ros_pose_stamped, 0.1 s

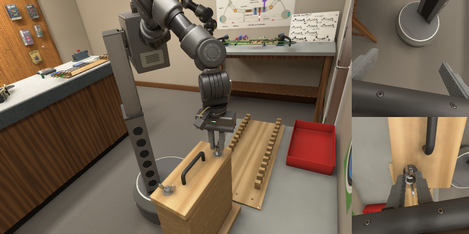R 88 -768 339, 0 0 -100, -74 67 0, 19. L 501 216 345, -44 -30 -85, -57 82 0, 110. Base. Camera -152 -1273 785, 20 84 -50, 94 -31 -14
right_pose: {position: {x: 0.0884, y: -0.7680, z: 0.3388}, orientation: {x: 0.405, y: -0.914, z: -0.002, w: 0.002}}
right_gripper: {position: 0.0188}
left_pose: {position: {x: 0.5008, y: 0.2157, z: 0.3449}, orientation: {x: 0.285, y: -0.918, z: 0.082, w: 0.265}}
left_gripper: {position: 0.1100}
base: {forward: 0.0000, left: 0.0000, turn_left: 0.000}

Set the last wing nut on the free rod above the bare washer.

right_pose: {position: {x: 0.0885, y: -0.7676, z: 0.3325}, orientation: {x: 0.405, y: -0.914, z: -0.001, w: 0.002}}
right_gripper: {position: 0.0000}
left_pose: {position: {x: 0.5006, y: 0.2161, z: 0.3448}, orientation: {x: 0.285, y: -0.918, z: 0.082, w: 0.265}}
